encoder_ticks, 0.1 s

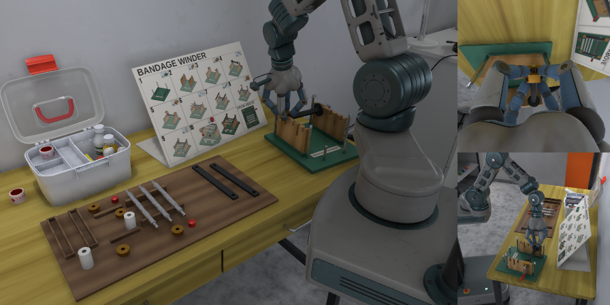R joints 67 -45 24 116 17 35 43, 433 -368 122, -3 -25 -97, 26 -94 24, 28, tips 0 -23 157, 24 0 157, 0 24 157, -24 0 157. Torso joints 582. Base. Camera 32 637 624, 44 -73 -52, -86 -52 0
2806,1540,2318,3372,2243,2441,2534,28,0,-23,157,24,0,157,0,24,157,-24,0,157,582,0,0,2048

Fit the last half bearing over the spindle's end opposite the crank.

2788,1563,2346,3326,2254,2499,2519,13,0,-18,155,15,0,153,0,15,153,-15,0,153,582,0,0,2048
